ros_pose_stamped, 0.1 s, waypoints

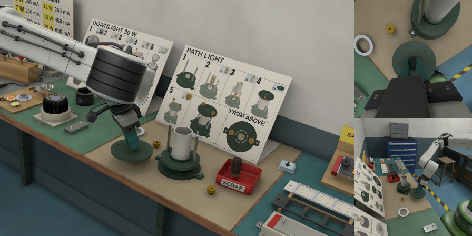R 675 -234 922, 26 -18 -95, -58 -82 0, 19. Camera -275 -771 1552, 83 35 -44, 43 -90 10
pose: {position: {x: 0.6746, y: -0.2345, z: 0.9218}, orientation: {x: 0.940, y: -0.299, z: 0.155, w: 0.047}}
gripper: {position: 0.0194}

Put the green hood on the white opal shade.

pose: {position: {x: 0.6743, y: -0.2346, z: 0.9527}, orientation: {x: 0.944, y: -0.288, z: 0.154, w: 0.044}}
gripper: {position: 0.0000}
